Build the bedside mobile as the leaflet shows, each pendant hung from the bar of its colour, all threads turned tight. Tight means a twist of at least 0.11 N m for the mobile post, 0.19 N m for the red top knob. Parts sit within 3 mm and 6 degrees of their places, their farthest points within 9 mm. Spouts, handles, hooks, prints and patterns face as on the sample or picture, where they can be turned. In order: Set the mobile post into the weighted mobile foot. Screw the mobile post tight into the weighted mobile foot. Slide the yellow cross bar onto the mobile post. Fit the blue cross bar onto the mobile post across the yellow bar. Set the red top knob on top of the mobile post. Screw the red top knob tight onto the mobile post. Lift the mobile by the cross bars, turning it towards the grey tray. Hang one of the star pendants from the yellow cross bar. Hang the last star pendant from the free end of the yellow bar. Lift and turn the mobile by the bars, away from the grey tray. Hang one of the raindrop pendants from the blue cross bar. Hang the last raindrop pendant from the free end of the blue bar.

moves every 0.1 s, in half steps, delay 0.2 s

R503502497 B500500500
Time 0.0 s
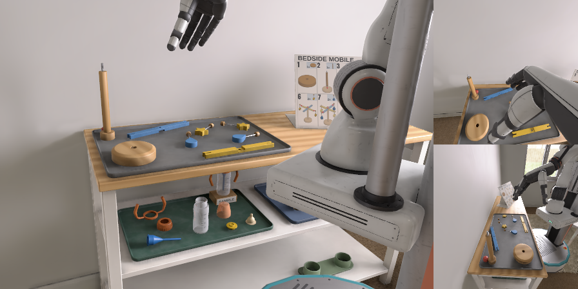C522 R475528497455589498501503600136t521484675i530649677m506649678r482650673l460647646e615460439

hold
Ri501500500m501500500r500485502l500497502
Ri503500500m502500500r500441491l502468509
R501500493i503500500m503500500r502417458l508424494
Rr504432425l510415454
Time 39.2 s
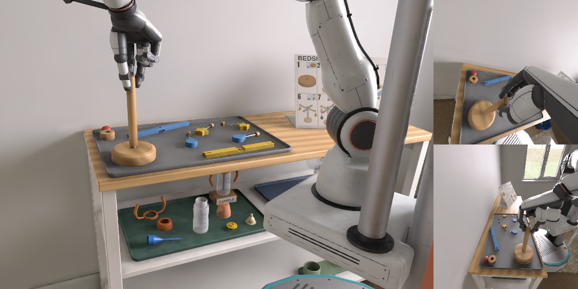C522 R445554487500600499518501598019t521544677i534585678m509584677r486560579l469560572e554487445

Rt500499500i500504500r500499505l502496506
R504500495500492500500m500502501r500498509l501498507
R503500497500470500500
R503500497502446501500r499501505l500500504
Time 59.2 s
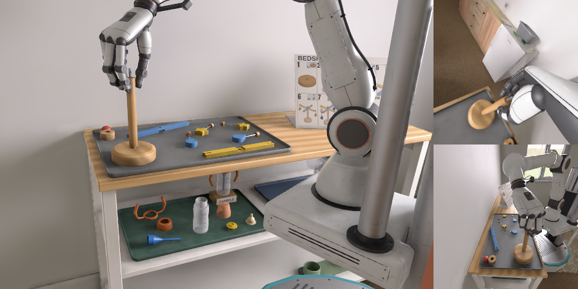C522 R445554488498600500449500414024t522544676i534588678m509589677r486557594l470555584e556489463

R510518488496478492500t499503500i500501500m500496500
R509516489498504493500t499503501m500496501
R506512492498530496500t499500500i500498500m500501500
R505508494498554499500t501506498i499495499m500498499r500501498l500501498
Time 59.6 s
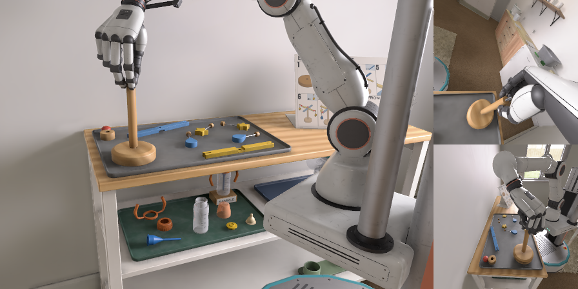C522 R445553488498600500481499402018t522547676i534587678m509585677r486557594l470555584e545496468

R504502495500570500500t503512496i499492498m499495497r500500496l501500496
R504500495502580501500t503514496i499493498m499493497r500500496l501501496
R504498495502582501500t503514496i499493498m499493497r500500496l501501496
R501498496500580503500r500500496l501501496
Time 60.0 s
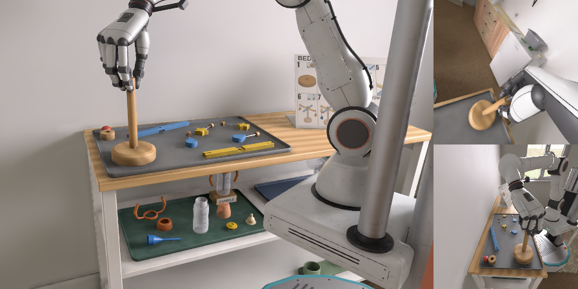C522 R445554488501600499448500415016t520548676i533585678m509585678r486557592l470556582e555489464

R501498496502578504500r500500496
R502498494503572503500r500501496l500501497
R502498494503564503500m500494498r499501496l500501497
R501498496503562503500
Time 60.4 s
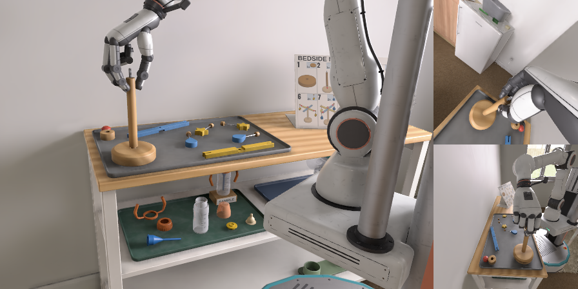C522 R445555488501600498409500459014t522548676i534584678m508584677r486557587l470557577e571482454

R501498496503560503500r499501497l500501497
R500498494504556501500
R500498494503554500500t501513496r500502498l500501498
R501498496503552500500
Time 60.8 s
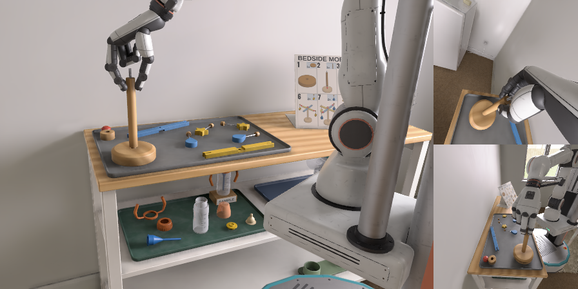C522 R445555488500600498400500505014t522548676i534585678m508583677r486558582l470558574e581480448

R502498494503552500500r500502498
R501500493501554498500
R500500494501560498500
R501500496501564498500
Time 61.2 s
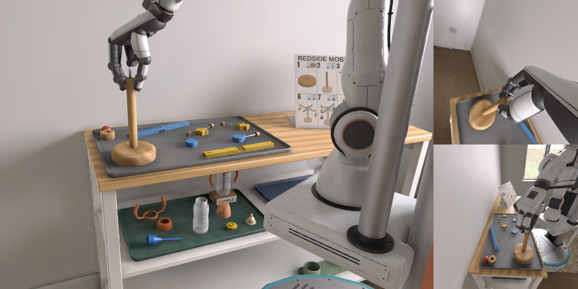C522 R446555488500600499410500544014t522548676i534584678m508583677r486560580l469559572e583480446

R501500496501574498500
R501500496503580497500
R501500496503586497500
R501500496501588496500t500511497i499495498m500496498r500501500
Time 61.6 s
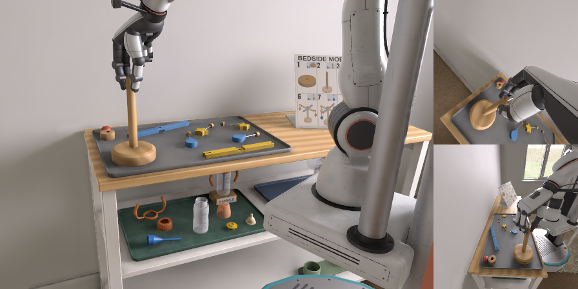C522 R446555488499600498441501581014t522548676i534584678m508583677r486560579l469559572e578480445

R501500496501580496500t500504499i500498499m500498499
R501502496500564497500t500499500i500501500m500501500r500499500
R501502496500538497500i500502500r500499500
R503502497498512496500t501500499i500503500m500502500
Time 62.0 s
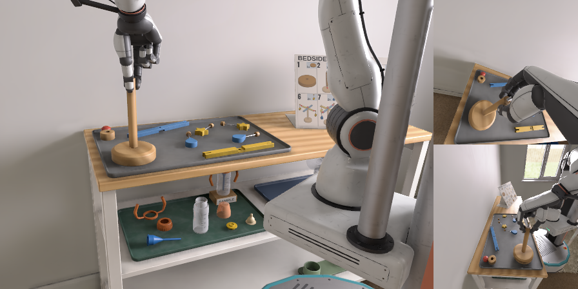C522 R445555488499600499501501600015t522547676i534584677m508583677r486561580l469559572e560485445

R504502495498480496500t501499499i500503500m500503500
R503502497498452499500t501496500i500505500m500506500r500500501l500499501
R503500497500430500500t500496500m500506500r500498506l500498505
R504500495500414500500i500503500r500499505
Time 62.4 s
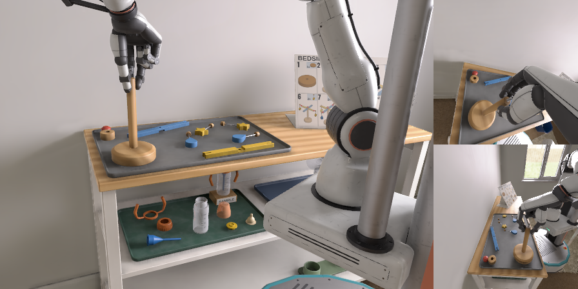C522 R445555488500600499511501599021t522544676i534587677m508585677r486560580l469559572e556486445

R505500494499410502500t499499500r500498509l501498508
R504500495500412503500l501500505
R504500495499420504500r500499506l500500504
R504498495499428504500l500500502
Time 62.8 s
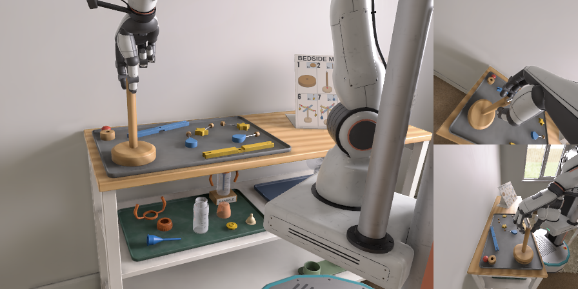C522 R445555488502600499454502589029t522541676i534591677m508591677r486558587l469557578e573481446

R504498495499438504500r499500503l500500502
R501498496500444503500i500501501m501501501l501500502
R503500497499448502500r500500501l501499501
R503500497497448503500l501499501
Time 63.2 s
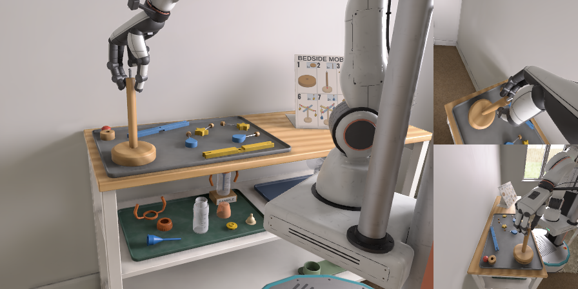C522 R446555488501600500412501547029t521541676i534591678m508591677r486557593l469556583e583480446

R501500496497446503500
R501500496499446502500
R501500496499444502500
R501500496497440500500
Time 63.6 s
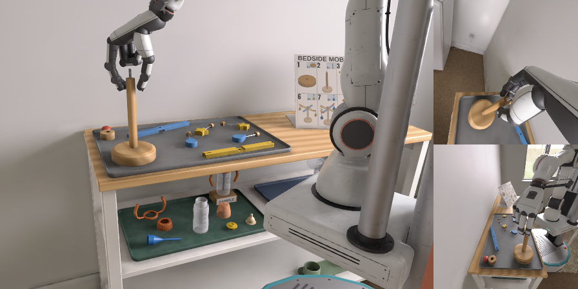C522 R445555488500600500401500514031t521541676i534592678m509592678r486557594l470556584e582480447

R500502497497436500500
R500502497497432500500
R503500497497426500500
R501500496497422500500t500501501i500496500m500497500
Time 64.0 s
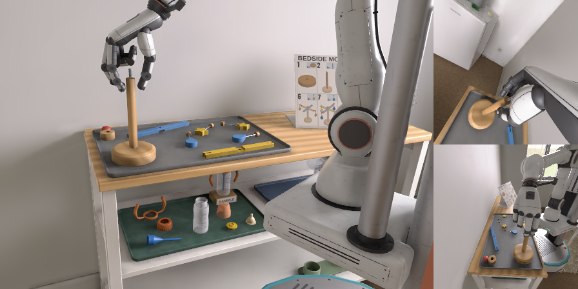C522 R445555488500600501407500463030t521541676i534592678m509592678r486557594l470556584e571482454

R501502496497420500500t500504501i500493500m500494500
R502502494497420497500t500505500m500494499
R502502494497424497500t500506500i500493500m500494500
R504506493497436497500t500506500i500493500m500499500
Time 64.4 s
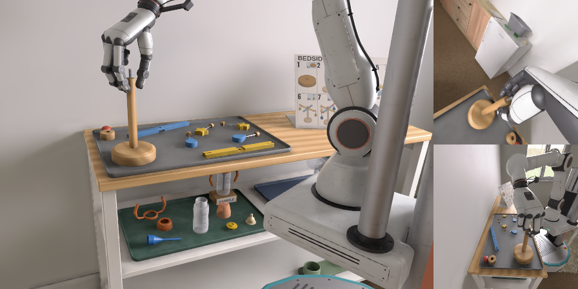C522 R445554488499600501437500423026t521542677i534589679m509589678r486557594l470556584e560487461

R508510491497456495500t500505500i500498500
R509516489495480493500t500503499i499495498m499497499
R510518488495494493500t500508497i498492497m499493498r500501497l500500498
R511516491t501513495i498489496m499492497r500500496l501500496
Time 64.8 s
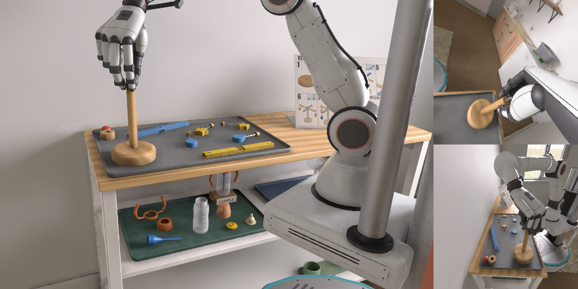C522 R445553488497600501479500402017t522547677i535585680m509586679r486557594l470556584e546495467

Ri498491497m500494498r500500496l501501496
Rt502515496r500500496l501501496
R506508492501512498500t503516496m500494498r500500496l501501496
R505506494501534498500r500501496
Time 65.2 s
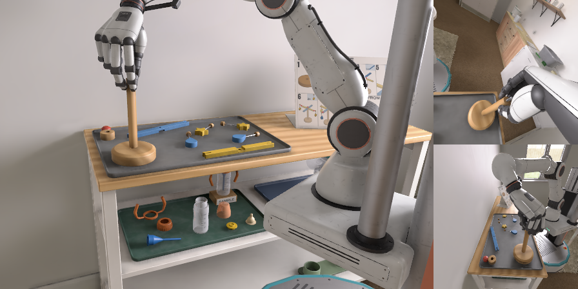C522 R445554488499600499481499402014t520547676i534582678m508583678r486557590l470556581e544497468

R504506495500556500500t504515496r500501496l500501497
R504506495502572501500r499501496l500501497
R503506497502580501500
R503506497500582503500r499501497l500501497
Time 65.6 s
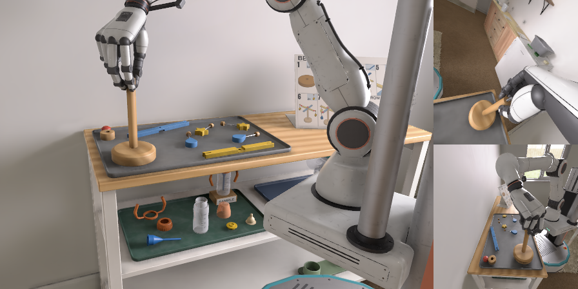C522 R445554487501600499453500412014t520548676i534582678m509583678r487558584l470558576e555489463

R503506497500580503500
R504506495503576503500
R504506495503572503500i498491497r500502499l500501499
R502506494503564503500
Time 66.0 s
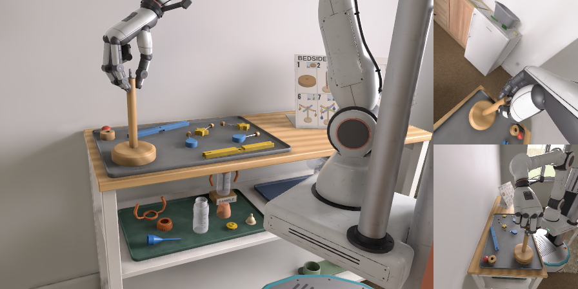C522 R445554488501600498415500448014t520548676i534582678m509583678r486558581l469559573e568483456

R501506496503560503500
R503506497502558501500r499502499
R502506494503556500500
R502506494503554500500
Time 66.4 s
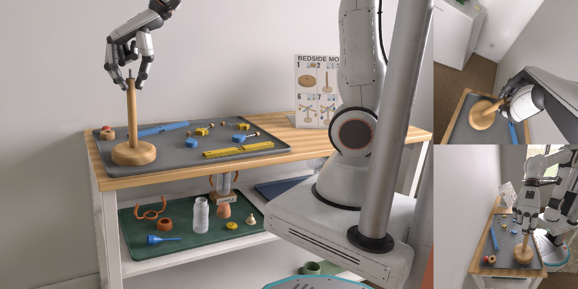C522 R445554488500600499400500495014t521548676i534582678m509583678r486560580l469560572e579480449

R501506496503554500500
R501508496503554500500
R502508494501556498500
R502508494501558498500
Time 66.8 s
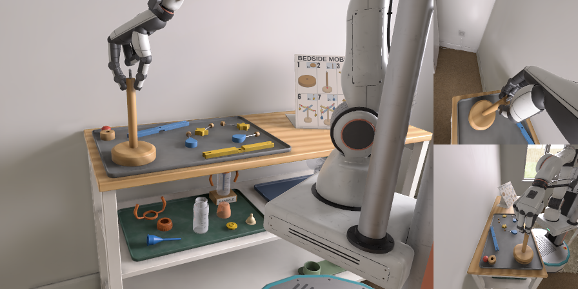C522 R445555488500600498407500536014t521548676i534582678m509583678r485561579l469560572e583480446

R501508496503564497500
R501508496503574497500
R501508496503580497500
R501508496503586497500
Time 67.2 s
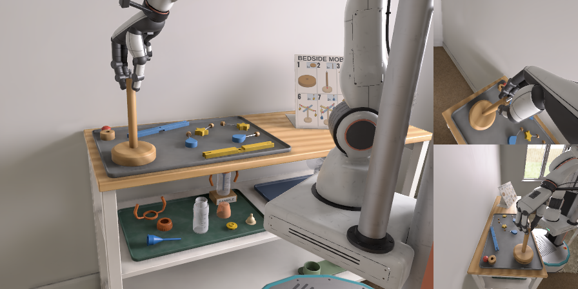C522 R445555488499600498437501578014t521547676i534582678m509583678r485561579l469560572e577481445

R501508496501588496500t502512497i498494498m500496498
R501508496500578497500t501504499i499498499m500499499
R502510494500564497500t501500500i500501500m500501500
R504508495500534497500t501499500i500502500m500501500
